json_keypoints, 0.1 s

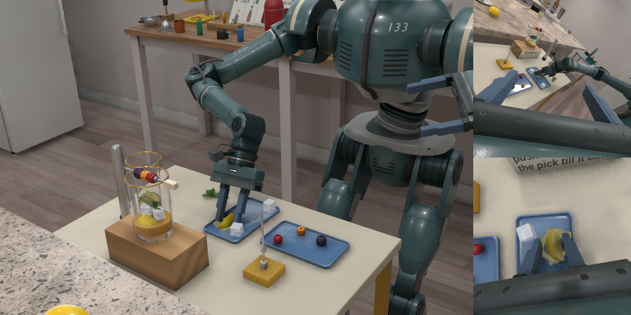R 536 -128 19, 51 7 -86, 13 -99 0, 34. L 336 209 279, 53 -82 -20, -74 -57 37, 110. Base. Camera 1349 583 695, -69 -57 -44, -62 78 -6
{"right": {"points": [474.5, -136.2, 121.9, 532.6, -101.2, 19.3, 539.8, -155.0, 19.3]}, "left": {"points": [272.3, 308.1, 302.5, 288.2, 172.5, 302.7, 384.1, 246.1, 254.8]}, "base": [0.0, 0.0, 0.000]}

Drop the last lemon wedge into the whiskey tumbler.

{"right": {"points": [475.3, -136.6, 112.1, 531.6, -101.8, 8.4, 538.8, -155.7, 8.4]}, "left": {"points": [273.8, 307.8, 302.4, 289.7, 172.3, 302.5, 385.5, 245.8, 254.4]}}
